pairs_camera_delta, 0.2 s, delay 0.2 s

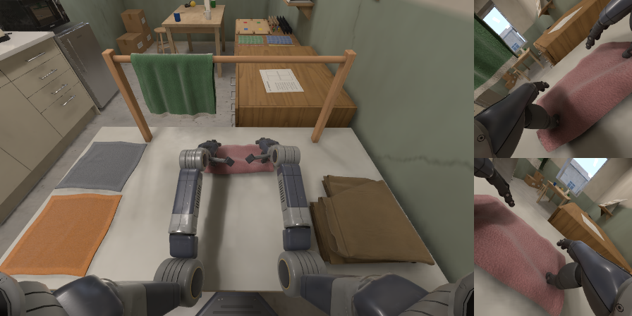R 108 3 796, -3 50 87, -15 -86 49, 75, tips 15 39 124, 24 126 113, 4 132 119, -15 127 113, -33 115 95. L -93 13 784, 3 49 87, -12 86 -49, 74, tips 15 -40 123, 24 -126 113, 4 -131 118, -15 -127 112, -33 -115 95. Base. Head 0 48. Camera 1418, 0 -67 -74

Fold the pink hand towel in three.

R: position x=+11 y=+27 z=-20 rotation rx=-0.2 ry=+0.0 rz=+0.0 grip=+5 thumb thumb_x=+0 thumb_y=-5 thumb_z=+1 index index_x=+0 index_y=+1 index_z=+0 middle middle_x=+0 middle_y=+0 middle_z=+0 ring ring_x=+0 ring_y=+0 ring_z=+0 little little_x=+0 little_y=+0 little_z=+0 | L: position x=+12 y=+25 z=-19 rotation rx=-0.2 ry=+0.0 rz=+0.2 grip=+5 thumb thumb_x=+0 thumb_y=+4 thumb_z=+1 index index_x=+0 index_y=+0 index_z=+0 middle middle_x=+0 middle_y=+0 middle_z=+0 ring ring_x=+0 ring_y=+0 ring_z=+0 little little_x=+0 little_y=+0 little_z=+0 | base forward=+0 left=+0 turn_left=+0.0 | head pan=+0.1 tilt=+0.0
